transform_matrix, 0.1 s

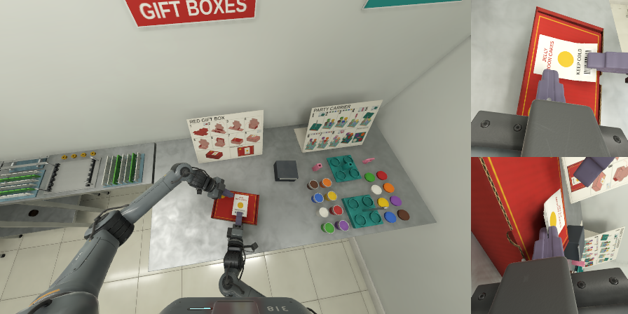R 277 -20 956, 90 -14 -42, 42 -6 91, 0. L 371 27 988, -20 -69 -70, -98 15 14, 0. Base. Head 0 66. Camera 220 0 1807, 41 0 -91, 0 -100 0
right matrix: 0.150 0.418 0.896 0.277 0.989 -0.063 -0.136 -0.020 -0.001 0.906 -0.422 0.956; gripper: 0.000
left matrix: -0.011 -0.979 -0.204 0.371 -0.712 0.151 -0.686 0.027 0.702 0.138 -0.698 0.988; gripper: 0.000
base: 0.000 0.000 0.000
head: -0.001 1.151

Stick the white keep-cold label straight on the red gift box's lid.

right matrix: 0.147 0.421 0.895 0.275 0.989 -0.063 -0.133 -0.020 0.000 0.905 -0.425 0.951
left matrix: -0.011 -0.979 -0.202 0.372 -0.713 0.149 -0.686 0.020 0.701 0.136 -0.699 0.986
